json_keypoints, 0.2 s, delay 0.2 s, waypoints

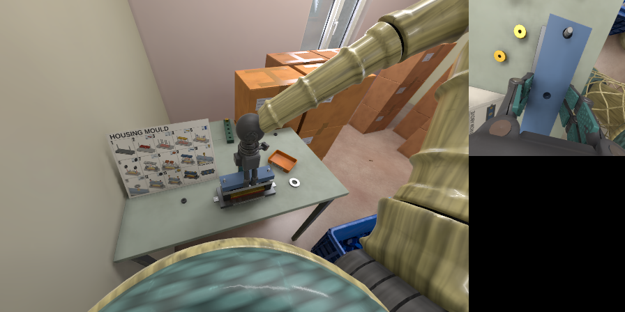R 480 -151 122, 0 -1 -100, -100 -5 0, 56. Base. Head -13 46. Camera 129 -19 624, 68 -16 -72, -23 -97 0
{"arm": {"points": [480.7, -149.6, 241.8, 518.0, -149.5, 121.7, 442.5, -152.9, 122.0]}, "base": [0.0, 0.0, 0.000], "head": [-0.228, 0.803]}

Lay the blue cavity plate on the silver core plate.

{"arm": {"points": [481.3, -150.4, 229.8, 513.6, -149.8, 109.5, 447.0, -152.7, 110.1]}}
